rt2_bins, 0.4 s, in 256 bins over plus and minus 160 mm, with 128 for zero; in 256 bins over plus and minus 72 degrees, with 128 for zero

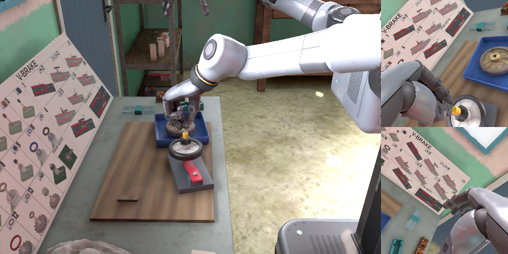R 577 -192 331, 0 0 -100, 100 0 0, 96, tips 17 -13 122, 29 106 123, 6 107 125, -18 107 121. L 570 157 139, 0 0 -100, -91 41 0, 0, tips 16 -42 122, 24 -53 124, 6 -53 123, -13 -40 63. Camera 521 952 581, 4 -87 -49, -100 -3 -1

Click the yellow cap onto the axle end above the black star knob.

0 128 128 128 128 128 128 0 128 128 128 128 128 128 128 128 128 128 128 128 128 128 136 128 128 128 255 129 125 126 128 130 127 128 130 127 128 128 128
